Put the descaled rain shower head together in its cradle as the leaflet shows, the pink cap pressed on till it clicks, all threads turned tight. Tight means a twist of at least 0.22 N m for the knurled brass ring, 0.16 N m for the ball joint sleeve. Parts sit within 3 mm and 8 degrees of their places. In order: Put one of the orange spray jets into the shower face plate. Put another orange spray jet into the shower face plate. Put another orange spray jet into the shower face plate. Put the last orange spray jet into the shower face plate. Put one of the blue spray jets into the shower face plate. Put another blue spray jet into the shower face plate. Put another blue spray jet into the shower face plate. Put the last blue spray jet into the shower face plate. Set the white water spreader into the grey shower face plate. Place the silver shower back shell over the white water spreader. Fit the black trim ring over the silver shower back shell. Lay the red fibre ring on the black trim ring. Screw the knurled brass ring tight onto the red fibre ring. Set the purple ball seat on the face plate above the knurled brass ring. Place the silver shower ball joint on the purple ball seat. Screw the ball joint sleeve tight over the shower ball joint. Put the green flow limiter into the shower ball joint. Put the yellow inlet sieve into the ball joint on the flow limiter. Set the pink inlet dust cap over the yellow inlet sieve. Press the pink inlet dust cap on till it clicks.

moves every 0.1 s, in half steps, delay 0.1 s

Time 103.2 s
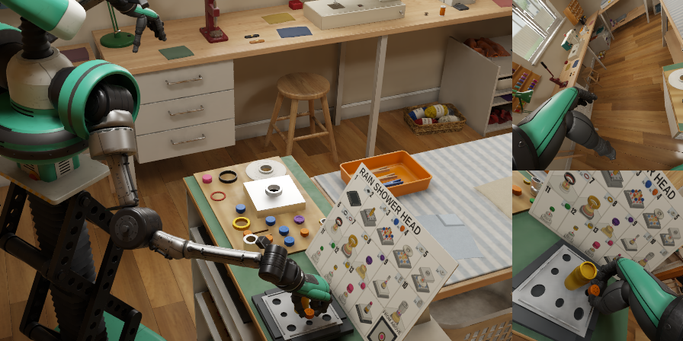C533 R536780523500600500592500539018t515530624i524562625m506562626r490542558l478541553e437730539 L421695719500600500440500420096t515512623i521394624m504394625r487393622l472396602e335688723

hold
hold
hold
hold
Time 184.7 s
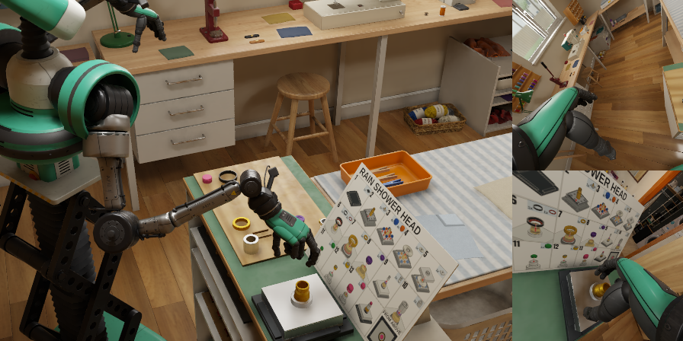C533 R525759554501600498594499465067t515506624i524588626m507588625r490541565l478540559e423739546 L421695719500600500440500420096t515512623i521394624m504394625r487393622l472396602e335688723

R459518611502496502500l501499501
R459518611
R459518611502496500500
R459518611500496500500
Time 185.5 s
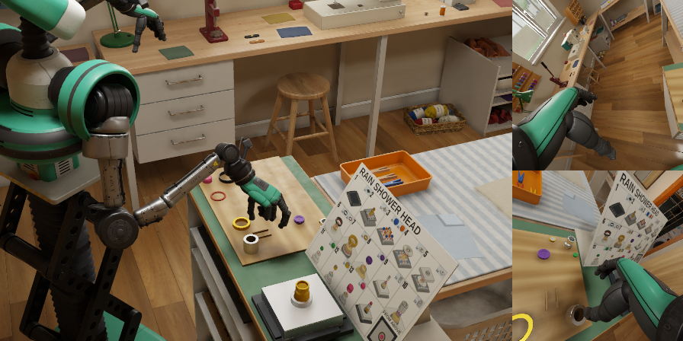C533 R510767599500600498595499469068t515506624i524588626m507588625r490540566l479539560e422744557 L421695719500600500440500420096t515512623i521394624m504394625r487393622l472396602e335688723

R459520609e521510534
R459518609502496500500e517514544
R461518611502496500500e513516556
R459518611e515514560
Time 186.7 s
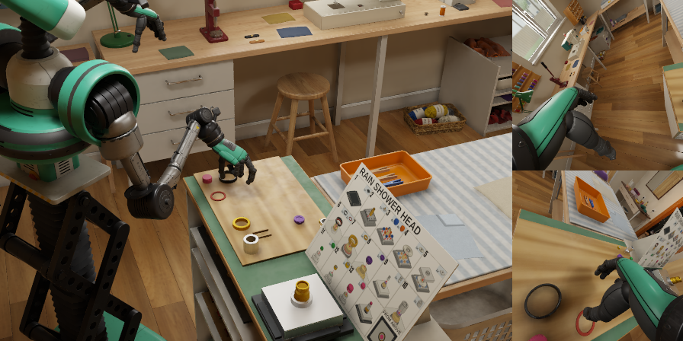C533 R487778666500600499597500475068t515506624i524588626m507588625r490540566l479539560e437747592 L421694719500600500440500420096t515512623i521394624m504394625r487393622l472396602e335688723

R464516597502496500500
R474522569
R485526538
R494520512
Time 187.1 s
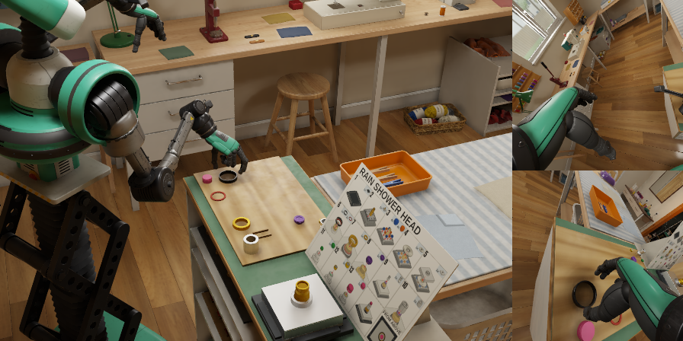C533 R481782681500600499597500477068t515506624i524588626m507588625r490540566l479539560e435745604 L421695719500600500440500420096t515512623i521394624m504394625r487393622l472396602e335688723

hold
hold
hold
R500500500
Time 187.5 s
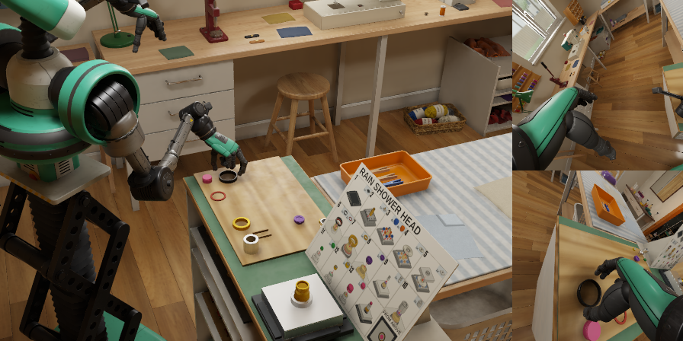C533 R481783681500600500597500477068t515506624i524588626m507588625r490540566l479539560e435745604 L421695719500600500440500420096t515512623i521394624m504394625r487393622l472396602e335688723

R500506500
R500516498
R500524498t500505500i500496500m500495500
R500524498
R500516500t500505500i500496500m500495500
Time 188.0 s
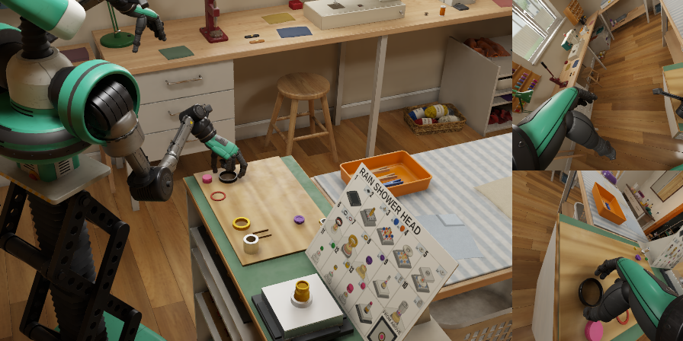C533 R481787681500600500597500477063t515508624i524586626m507585625r490540566l479539560e434745604 L421695719500600500440500420096t515512623i521394624m504394625r487393622l472396602e335688723

Rt500504500i500496500m500495500
Rt500504500i500496500m500495500
Rt500499500i500495500m499500500
Ri500495500
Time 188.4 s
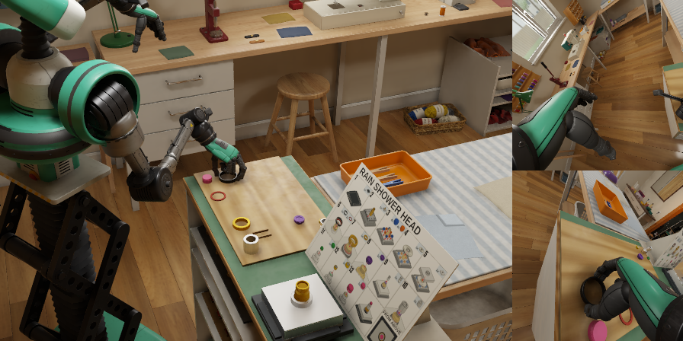C533 R481788681500600500597500477056t515511624i524581626m507581625r490540566l479539560e434745604 L421695719500600500440500420096t515512623i521394624m504394625r487393622l472396602e335688723

Rt500502500i500500499m500499500
Rt500507500i499500500m500496500r500500498l500501498
R500498498r500500497l500500497
R502484496i500498500m500497499
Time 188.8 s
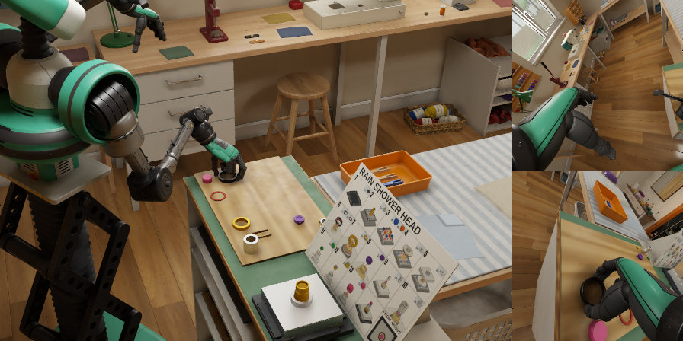C533 R481788681500600500597500477055t515511625i524581625m506581626r490540565l479539559e434745604 L421695719500600500440500420096t515512623i521394624m504394625r487393622l472396602e335688723

R506470486i500497500r500500497l500500498
R517464458l500501498
R526466425r500501498
R534468403500498500500
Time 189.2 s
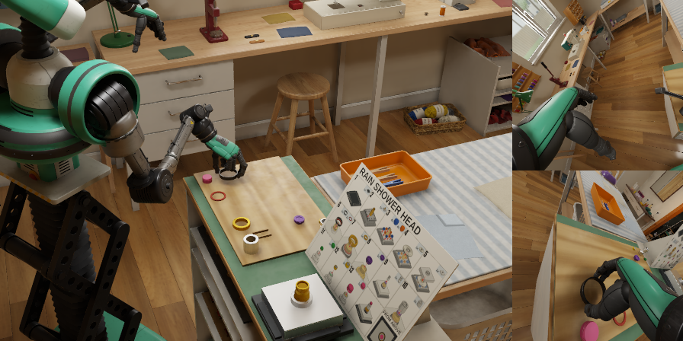C533 R483783676500600500597500477055t515511625i524580626m506581625r490540561l479540556e435747597 L421695719500600500440500420096t515512623i521394624m504394625r487393622l472396602e335688723

R538466395e518504410
R539466393500498502500
R539464395498498502500
R540466397
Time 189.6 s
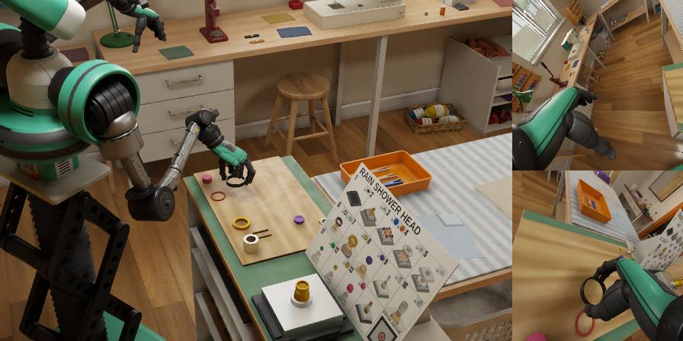C533 R490776655500600501598500478055t515511625i524580626m506581625r490541561l479540555e438747579 L421694719500600500440500420096t515512623i521394624m504394625r487393622l472396602e335688723

R538466397
R538466395500498500500
R538464395e498476414
R539464395e496472418
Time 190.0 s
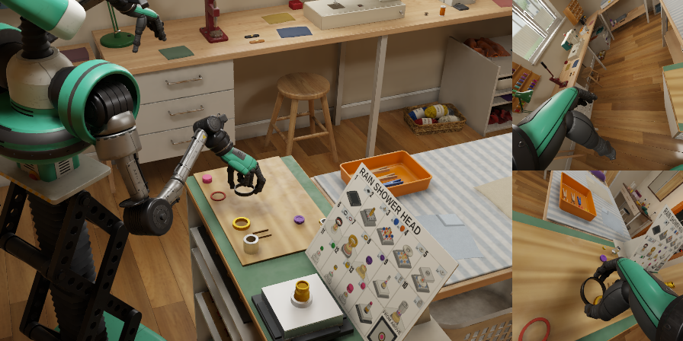C533 R498769634500600501598500480055t515511625i524580626m506581625r490541561l479540555e437743562 L421695719500600500440500420096t515512623i521394624m504394625r487393622l472396602e335688723

R539466395
R539466395
R539466395500498500500
R539468395
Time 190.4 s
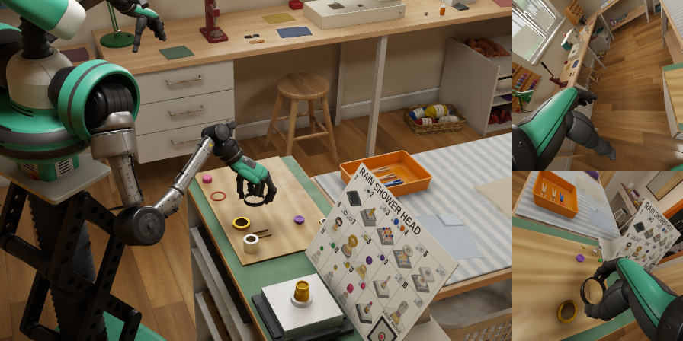C533 R505762612500600500598500480055t515511625i524580626m506581625r490541561l479540555e433738548 L421695719500600500440500420096t515512623i521394624m504394625r487393622l472396602e335688723

R539474393
R539478391
R539482391498498500500e471476461
R539488391e473476465
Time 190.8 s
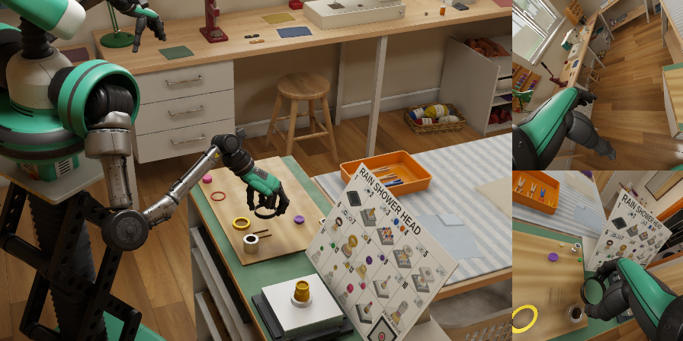C533 R513757590500600501598500481055t515511625i524580626m506581625r490541561l479540555e427733539 L421695719500600500440500420096t515512623i521394624m504394625r487393622l472396602e335688723

R541494389e475478471
R541500389500500498500e477482477
R541504389e483484478
R539508391500498500500e490484480
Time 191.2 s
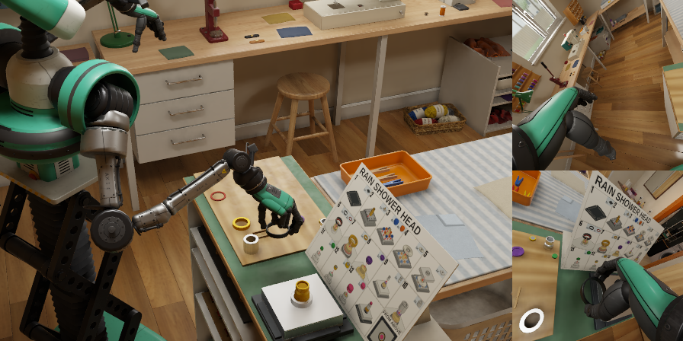C533 R521756568500600500598500483055t515511625i524580626m506581625r490541561l479540555e423729534 L421695719500600500440500420096t515512623i521394624m504394625r487393622l472396602e335688723

R539512391e498484484
R539514391e504484484
R539520395500500498500e508486486
R534538409
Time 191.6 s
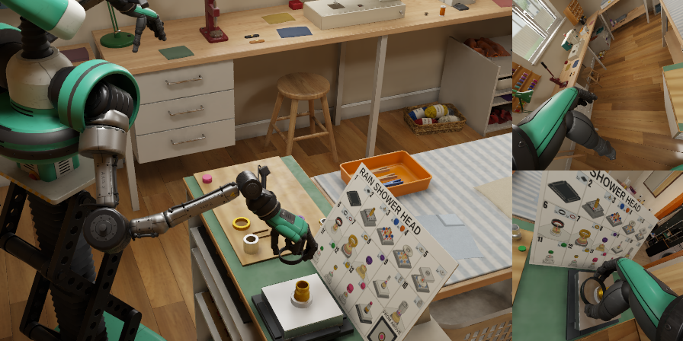C533 R528759546499600500599501484055t515511625i524580626m506581625r490541561l479540555e424726531 L421695719500600500440500420096t515512623i521394624m504394625r487393622l472396602e335688723

R526556429
R515560460
R506548486
R500528500
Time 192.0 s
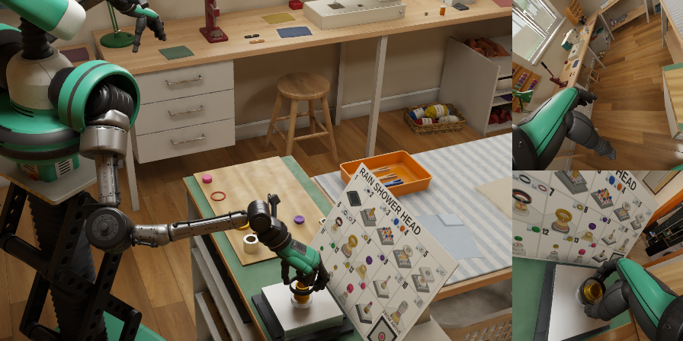C533 R533769533500600500599500484055t515511625i524580626m506581625r490541561l479540555e425727531 L421694719500600500440500420096t515512623i521394624m504394625r487393622l472396602e335688723

hold
hold
hold
hold
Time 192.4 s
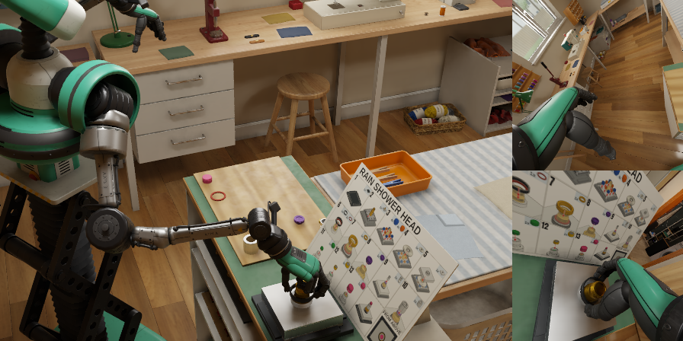C533 R533771534500600500599500484055t515511625i524580626m506581625r490541561l479540555e424727532 L421694719500600500440500420096t515512623i521394624m504394625r487393622l472396602e335688723

R500504498502498500500
R500510498504498500500
R498514498504500500500
R498514500
R500514500
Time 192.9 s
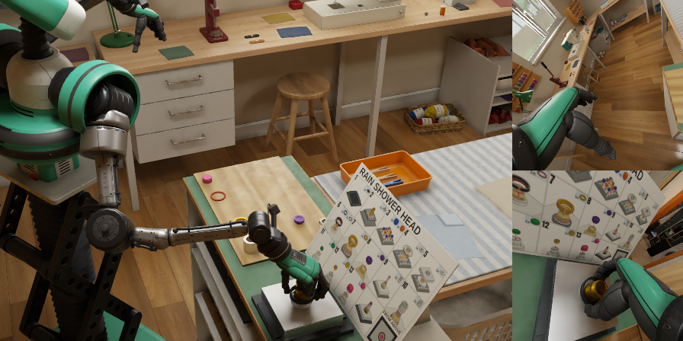C533 R533773533500600502599500484055t515511625i524580626m506581625r490541561l479540555e424728532 L421695719500600500440500420096t515512623i521394624m504394625r487393622l472396602e335688723

R500514500
R500514500
R500514500
hold
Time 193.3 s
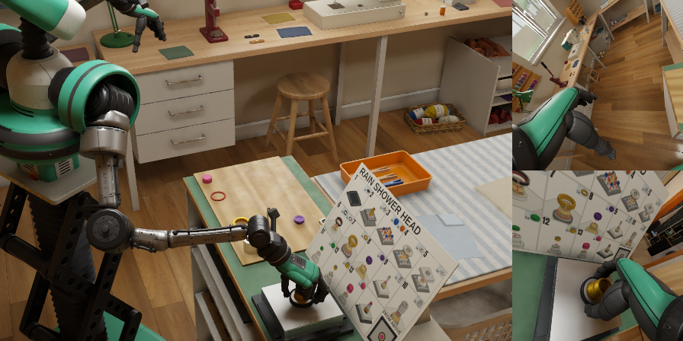C533 R533776533500600502599500484055t515511625i524580626m506581625r490541561l479540555e424728533 L421695719500600500440500420096t515512623i521394624m504394625r487393622l472396602e335688723

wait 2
Rt500503500i500499500m500499500l500500499
Rt500499500i500499500m500499500l500500501
Ri500501500m500501500l500500501
Rt500498500i500502500m500502500
Rt500498500i500503500m500503500
Rt500497500i500503500m500503500l500500499
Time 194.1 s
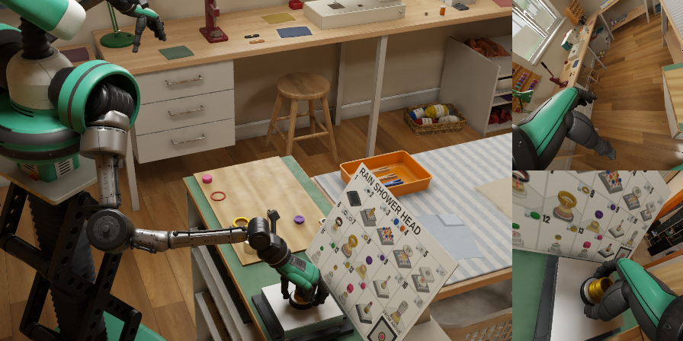C533 R533777533500600502599500484060t515508625i524583626m506583625r490541561l478540556e424728533 L421695719500600500440500420096t515512623i521394624m504394625r487393622l472396602e335688723

R500496500i500504500m500503500
R500490500
R500478500i500503500m500502500r500500501l500500501
R500464502m500502500r500499503l501499502
R500444500l501499503
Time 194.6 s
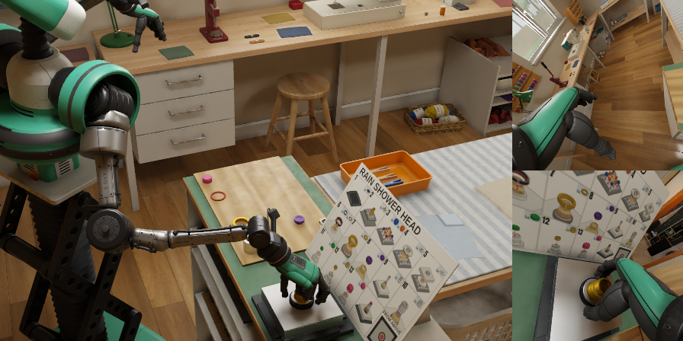C533 R533774533500600502599500484065t515506625i524587626m506586625r490541561l478540556e424728532 L421695719500600500440500420096t515512623i521394624m504394625r487393622l472396602e335688723

R500432500r500499503
R498438500l500500502
R500454500r500500502
R500476500l500500501
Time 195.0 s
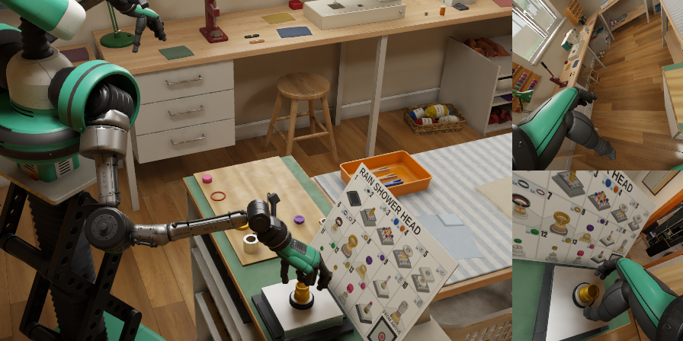C533 R532762534500600502599500484066t515506625i524587626m506587625r491540565l479539559e425725530 L421694719500600500440500420096t515512623i521394624m504394625r487393622l472396602e335688723

R500492500
hold
hold
Ri500501500m500499500
Rt500496500i498506500m499489498
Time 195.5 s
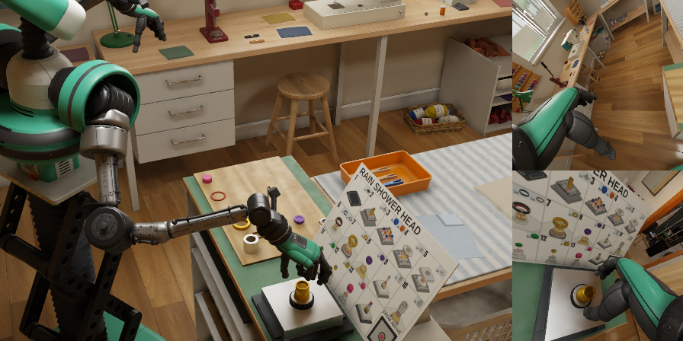C533 R533760533500600502599500484066t515506625i524588626m506587625r491540566l479539559e425725530 L421695719500600500440500420096t515512623i521394624m504394625r487393622l472396602e335688723

Rt500489500i495512500m499466480
Rt500484499i494514499m500461462
Rt500486498i494511498m500473459
Rm501490475
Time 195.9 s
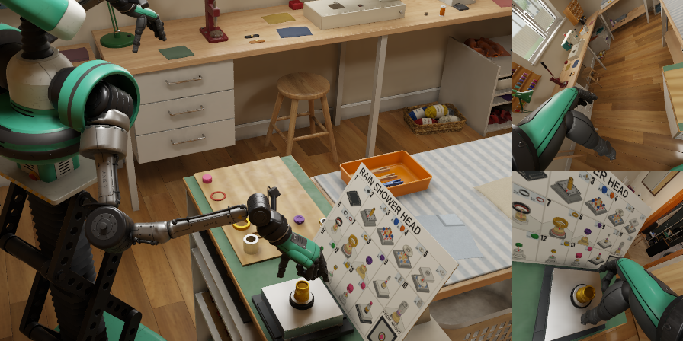C533 R533760534500600502599500484069t515490624i517604625m505546588r491540566l479539559e425725530 L421695719500600500440500420096t515512623i521394624m504394625r487393622l472396602e335688723

hold
Rm500500494
hold
R496502508t500510501i499495501m500500497
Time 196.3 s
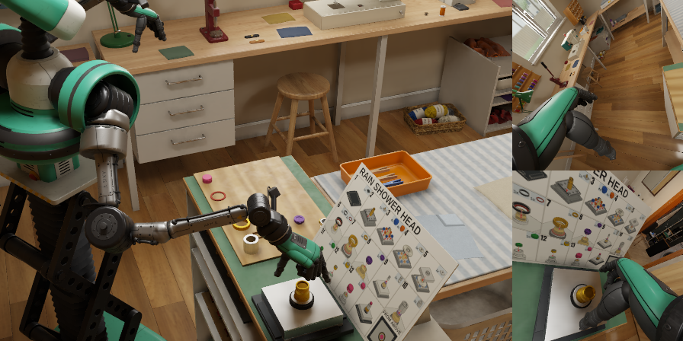C533 R533760534500600502599500484072t515487623i516604624m506544575r491540566l479539559e425725530 L421695719500600500440500420096t515512623i521394624m504394625r487393622l472396602e335688723

R489504522t500516501i499489501
R477508545t500515499i500488501
R466514567t500511493i500492498
R458518585t500512485i500491490e468516513
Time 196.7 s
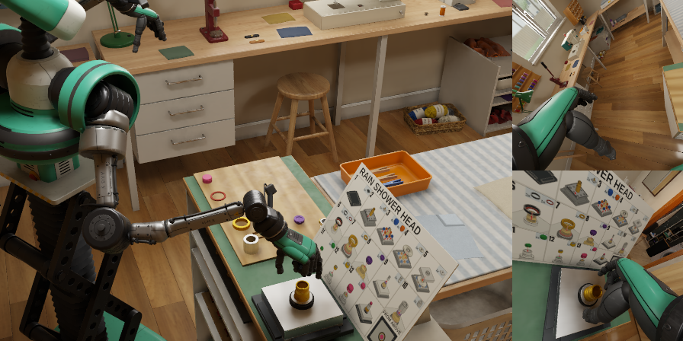C533 R529762541500600502599500484046t515506622i515590626m506543574r491540566l479539559e422727531 L421694719500600500440500420096t515512623i521394624m504394625r487393622l472396602e335688723

R452520595t501509486i501489483
R452520597500498500500t500504499i500496497m500500499
R452520599t500500499i500502499m501500500
R452520599t500500498i500499496
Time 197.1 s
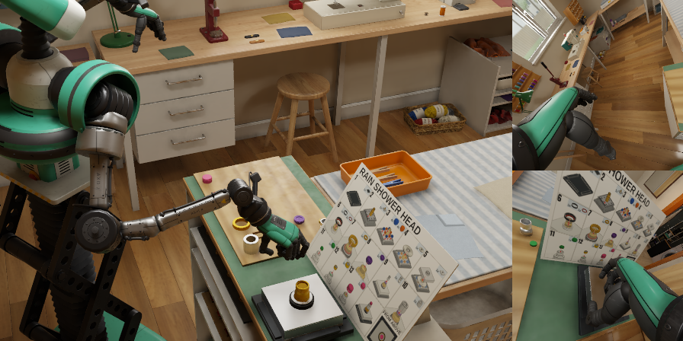C533 R520766561501600502599500485033t516514613i515582617m506543574r491540566l479539559e416731536 L421695719500600500440500420096t515512623i521394624m504394625r487393622l472396602e335688723

R450520597t500502497i501496497m500500499r499500499l500500499
R450520597i500497499m500500497r500500497l500500498
R452518597498500502500t500499500i500501499m499500500r500500501l500500501e491520528
R452520597t500500501i500499498m499500500r500501500l501500500e497520528
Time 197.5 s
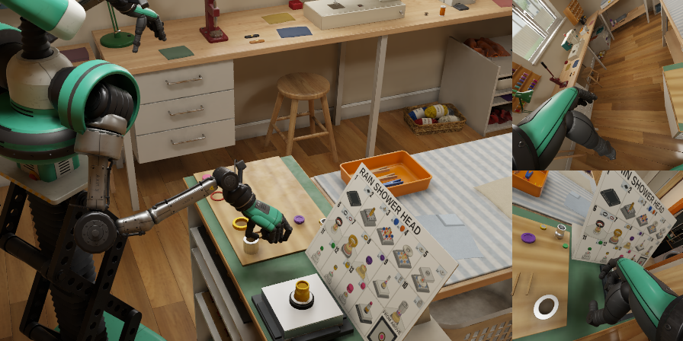C533 R510770581501600502599500485030t516516610i516579613m506543572r490540564l478539558e412736542 L421694719500600500440500420096t515512623i521394624m504394625r487393622l472396602e335688723

R452520597m500500498r500501498l500501498e501518526
R450522597t500500498i500500497m500500501r500500501l500500501e505518524
R452520597t500500499i499500500r500499501l500500501e516514520
R452520597500498500500t500501499i500499500m500500499r500500499l500500499e519516526
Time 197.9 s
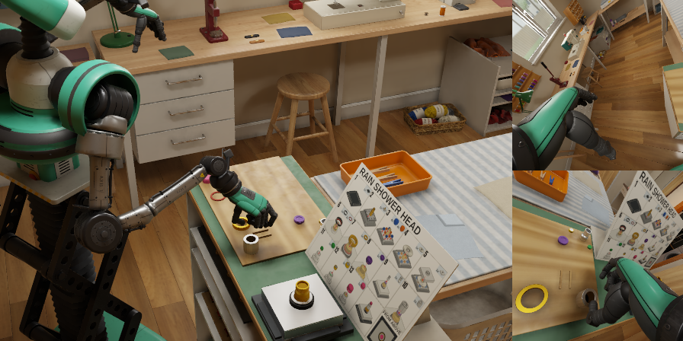C533 R501774601500600501599500484031t516515609i515579610m506543573r490540565l479539559e413739547 L421695719500600500440500420096t515512623i521394624m504394625r487393622l472396602e335688723

R452520597t500500498i500500498m500500501r500500501l500500501e515522538
R450520599e507526552
R450520599500500500500t500499499e517524552
R450520599e531518545
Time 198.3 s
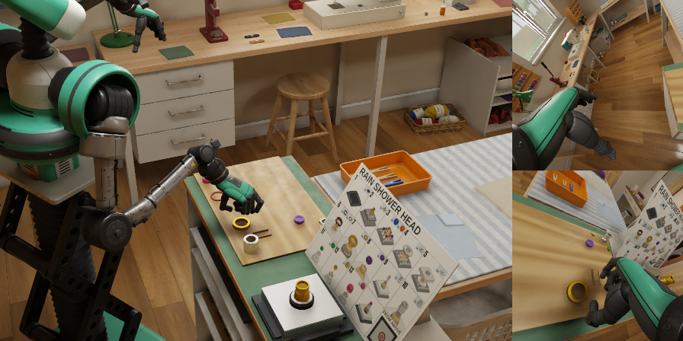C533 R491778621500600501599500485030t516515607i516578608m506543574r490540566l478539560e416744555 L421694719500600500440500420096t515512623i521394624m504394625r487393622l472396602e335688723

R452522597e529518551
R452520597e531518555
R452520595498498502500e531516561
R452520593e526514565
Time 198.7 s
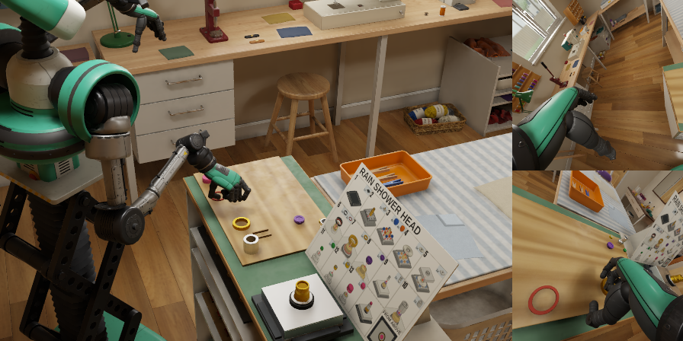C533 R482783640500600500599500485031t516515608i516579608m506543574r490540566l478539560e423747566 L421695719500600500440500420096t515512623i521394624m504394625r487393622l472396602e335688723

R454520589e528510563
R464522573e521506552
R479526545e511504532
R490522518
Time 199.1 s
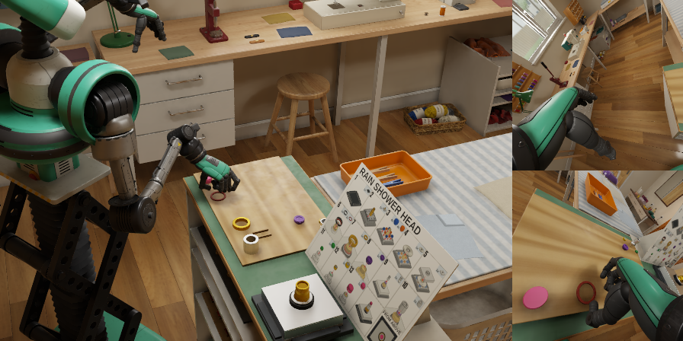C533 R475787655500600500599500486031t516515608i516579608m506543574r490540566l478539560e427749577 L421695719500600500440500420096t515512623i521394624m504394625r487393622l472396602e335688723

R496512504
R500502500
hold
hold
R502510500
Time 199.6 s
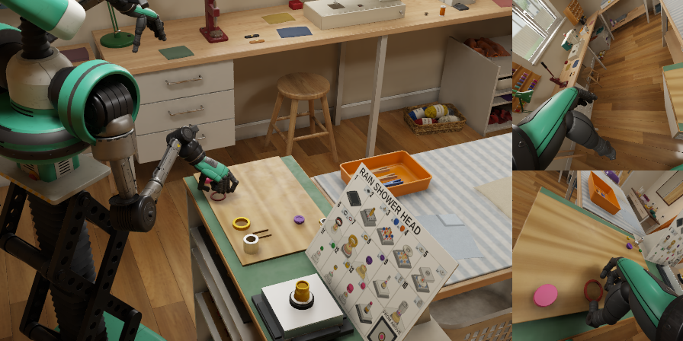C533 R475789656500600500599500486031t516515608i516579608m506543574r490540566l478539560e427749577 L421694719500600500440500420096t515512623i521394624m504394625r487393622l472396602e335688723

R502520500
R500524500e506498498
R500520500t500502499i500497500e512498496
Rt501504499i501495500e512498496
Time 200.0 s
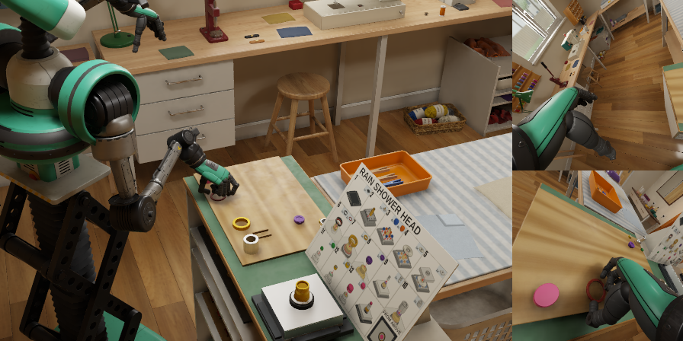C533 R475793656500600500599500486031t516515608i516579608m506543574r490540566l478539560e428749577 L421694719500600500440500420096t515512623i521394624m504394625r487393622l472396602e335688723

R500504500t501504499
R498502500500500500500t501506499i501495500
Rt500501500i500499500
Rt500502499i500498499m500500498r500500498l501500498
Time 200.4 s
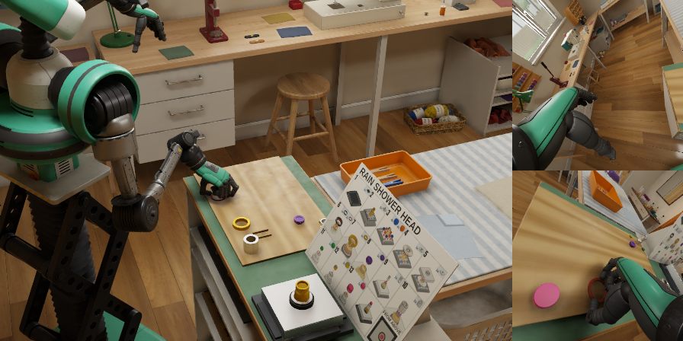C533 R475793656500600500599500486025t516519607i517575608m506543574r490540566l478539560e428749576 L421694719500600500440500420096t515512623i521394624m504394625r487393622l472396602e335688723

Rm500500497r500500497l501500497
Rm500500497
R500498500m500500497r500500497l500500498
R500492500
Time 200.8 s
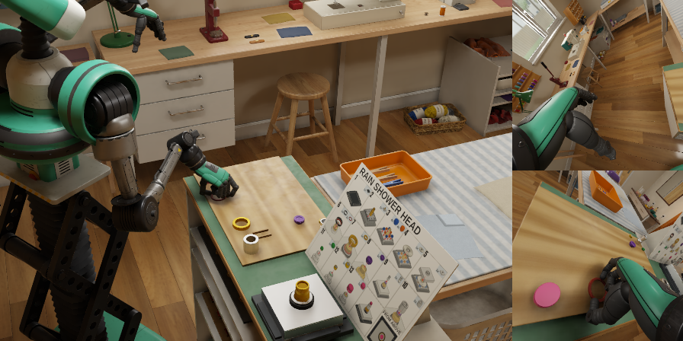C533 R475793656500600500599500486025t517519606i516576607m506543571r490540563l479539557e428749576 L421695719500600500440500420096t515512623i521394624m504394625r487393622l472396602e335688723

R500484498m500501498r500501498l500501498
R502478496
R508476482
R519476458
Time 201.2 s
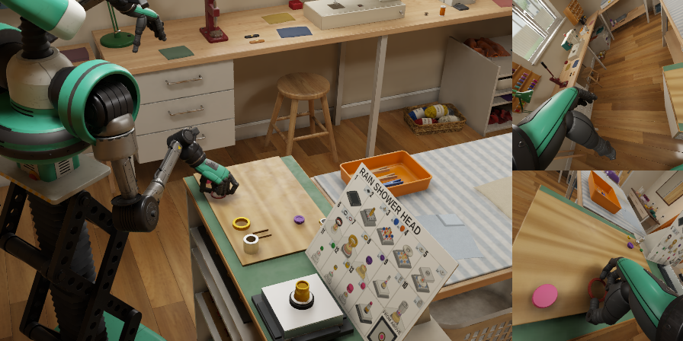C533 R475790655500600500599500486026t517519606i516576607m506544569r491541561l479540555e429749575 L421695719500600500440500420096t515512623i521394624m504394625r487393622l472396602e335688723

R532472431
R544466413
R548462405e514474420
R550462403e512468418
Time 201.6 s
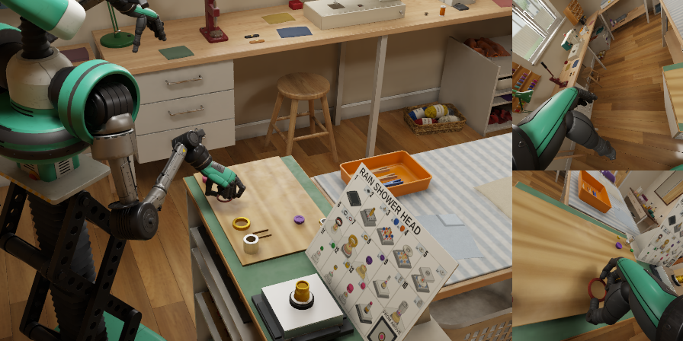C533 R483783639500600500599500486026t517519606i516576607m506544569r491541561l479540555e430745561 L421695719500600500440500420096t515512623i521394624m504394625r487393622l472396602e335688723

R550462403e506464420
R550464401e498460424
R550468401500502500500e492458426
R550470399
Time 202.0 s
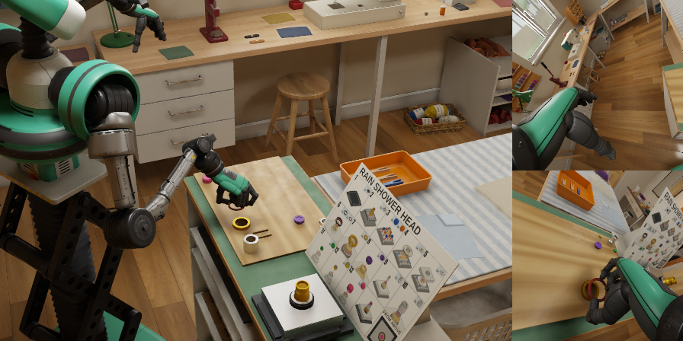C533 R493776619500600501599500486026t517519606i516576607m506544569r491541561l479540555e430737545 L421694719500600500440500420096t515512623i521394624m504394625r487393622l472396602e335688723

R550474399
R550476399
R552480399
R552482397
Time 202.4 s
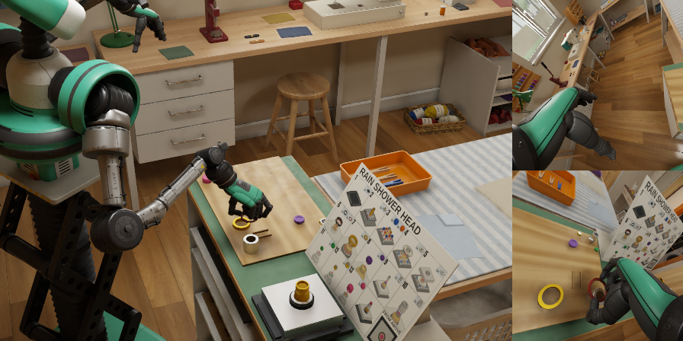C533 R502771598500600501599500485026t517519606i516576607m506544569r491541561l479540555e425729534 L421695719500600500440500420096t515512623i521394624m504394625r487393622l472396602e335688723

R550486397e477464463
R549488395500502500500e481464466
R552488397e487468472
R552488397e488476480
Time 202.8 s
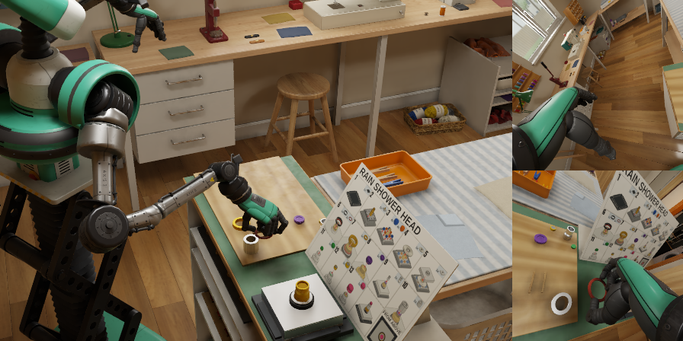C533 R512769577500600500599500485026t517519606i516576607m506544569r491541561l479540555e421722527 L421694719500600500440500420096t515512623i521394624m504394625r487393622l472396602e335688723

R552488397e486498496
R550486397e492502500
R550486399e502496498
R552486399e510502504
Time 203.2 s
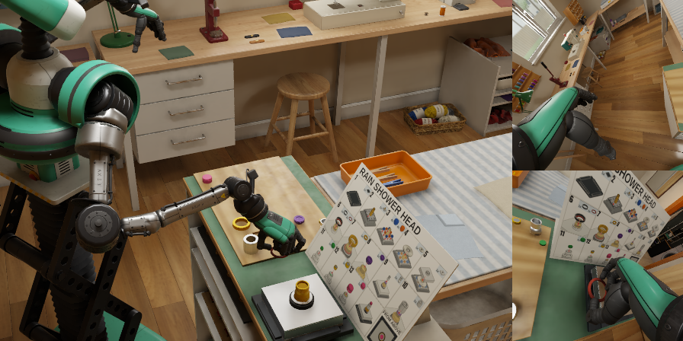C533 R522766556500600500599500485026t517519606i516576607m506544569r491541561l479540555e419721526 L421695719500600500440500420096t515512623i521394624m504394625r487393622l472396602e335688723

R550488399e516504506
R548490403e522496497
R538498421e522488491
R525510449t499501500i501496499
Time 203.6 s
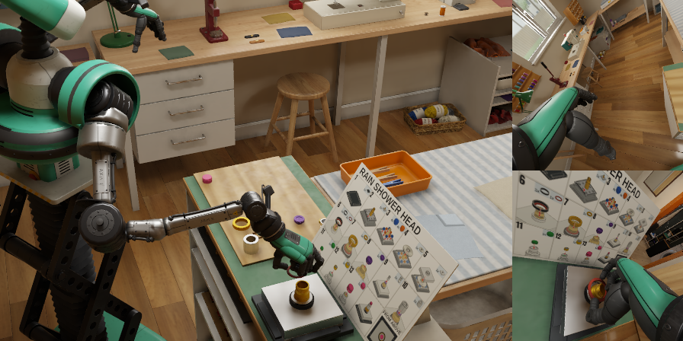C533 R531764537500600500599500485026t517519606i516576607m506544569r491541561l479540555e424720526 L421695719500600500440500420096t515512623i521394624m504394625r487393622l472396602e335688723

R511516476
hold
R500504500
hold
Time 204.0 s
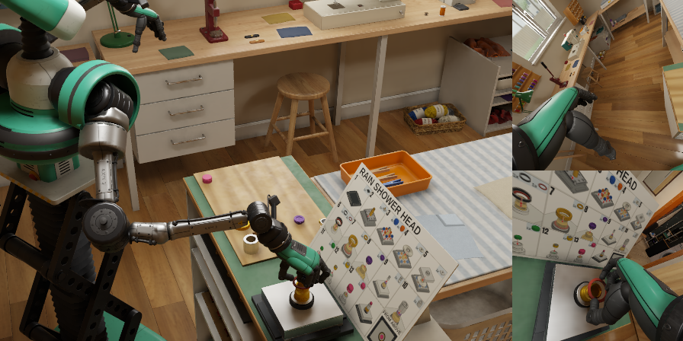C533 R533767534500600500599500485026t516519607i517575607m506544569r491541561l479540555e424720526 L421694719500600500440500420096t515512623i521394624m504394625r487393622l472396602e335688723

hold
R500500500504500498500
R500504500506500498500
R500508500508502498500
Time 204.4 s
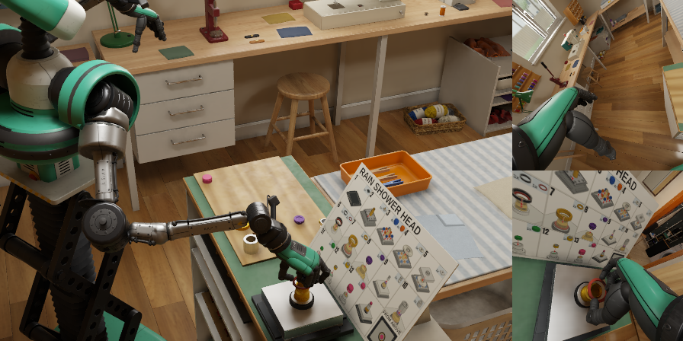C533 R533767534501600502599499485026t516519607i517575607m506544569r491541561l479540555e424720526 L421694719500600500440500420096t515512623i521394624m504394625r487393622l472396602e335688723

R498510500506500498500
R498516500504500498500
R500522500
R500526500
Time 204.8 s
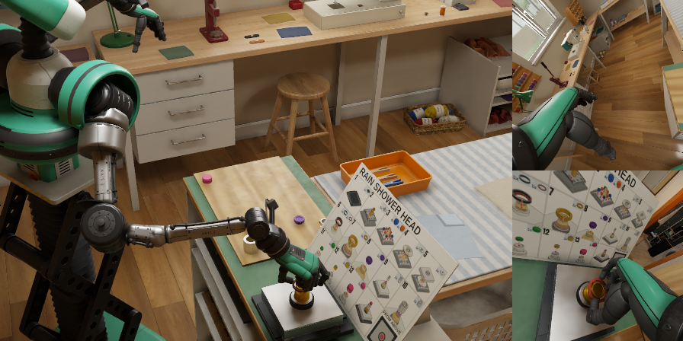C533 R533770534502600505599499484026t516519607i517575607m506544569r491541561l479540555e423722527 L421694719500600500440500420096t515512623i521394624m504394625r487393622l472396602e335688723

R500524500
hold
hold
R498502500
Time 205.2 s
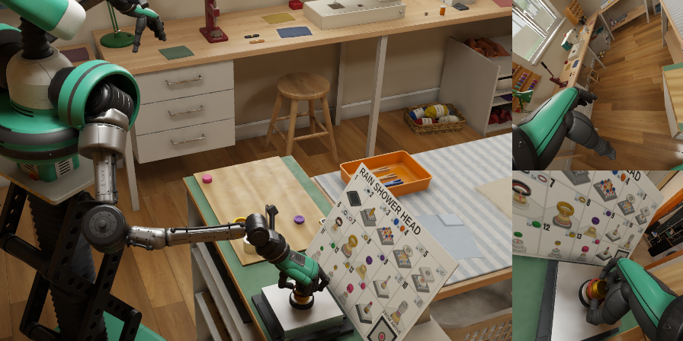C533 R533773534502600505599498484026t516519607i517575607m506544568r491541561l479540555e423723528 L421695719500600500440500420096t515512623i521394624m504394625r487393622l472396602e335688723

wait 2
Rt500501500i500499500
Rt500500499i500499500
Rt500499500i500501500
Rt499498501i500502500
Rt500497501i500503500
